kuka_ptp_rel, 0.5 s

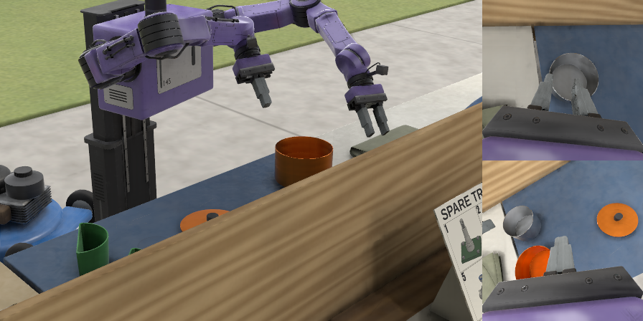R joints 119 17 80 118 31 129 84, 445 -43 255, 62 -33 -71, -53 -85 -7, 0. L joints 107 36 64 84 85 38 9, 693 110 181, 58 -40 -70, -53 -85 5, 35. Torso joints 719. Base. Camera 1401 -1578 902, -51 76 -41, 83 56 0

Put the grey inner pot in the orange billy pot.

R: PTP_REL {A1 0.11, A2 -0.08, A3 0.06, A4 0.13, A5 0.02, A6 0.15, A7 0.08}
L: PTP_REL {A1 -9.68, A2 -8.01, A3 3.53, A4 -16.30, A5 6.10, A6 -2.17, A7 -11.05}
